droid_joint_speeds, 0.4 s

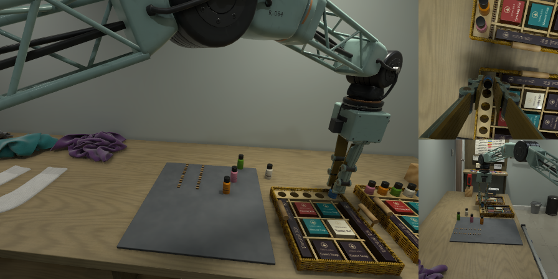R joints 59 66 41 0 73 30, 590 -918 75, 0 0 -100, -100 -2 0, 24. Torso joints 59. Base. Camera 7 -571 442, 92 9 -39, 10 -99 2

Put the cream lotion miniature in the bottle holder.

[0.00, -0.01, 0.00, 0.00, 0.01, 0.00, 0.86, 0.000, 0.000, 0.000, 0.000]
